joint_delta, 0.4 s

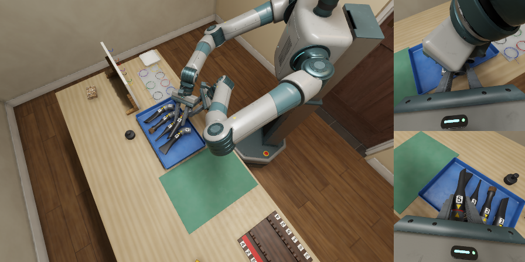R joints 66 -6 -78 76 -120 61 10, 609 309 112, 18 57 -81, 93 -36 -5, 36. L joints 83 43 -113 137 27 -96 -61, 557 241 117, 65 21 -73, 31 -95 1, 36. Torso joints 748. Camera 449 768 995, 6 -42 -90, -99 -12 -1

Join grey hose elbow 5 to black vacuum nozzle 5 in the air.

R502509500512506511502490 L500505500488500499499490
